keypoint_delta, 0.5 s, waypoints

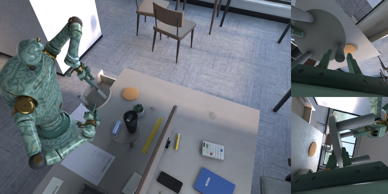R -341 1096 791, 6 0 100, -42 -91 3, 16. L -374 1022 952, 42 91 -4, -8 8 99, 46. Base. Camera 2053, 0 78 62, 100 1 0

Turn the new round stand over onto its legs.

R500500501493481500506510498 L478454504499501498502499498 B500500500
